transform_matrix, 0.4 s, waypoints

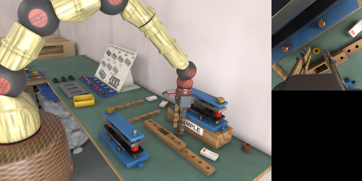R 698 34 44, 0 0 -100, -23 -97 -1, 48. Base. Camera 248 -696 570, 28 88 -38, 96 -29 2
matrix: 0.973 -0.231 0.001 0.698 -0.231 -0.973 0.005 0.034 0.000 -0.005 -1.000 0.044; gripper: 0.048
base: 0.000 0.000 0.000

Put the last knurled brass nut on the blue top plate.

matrix: 0.973 -0.231 0.007 0.699 -0.231 -0.973 -0.001 0.034 0.007 -0.001 -1.000 0.027
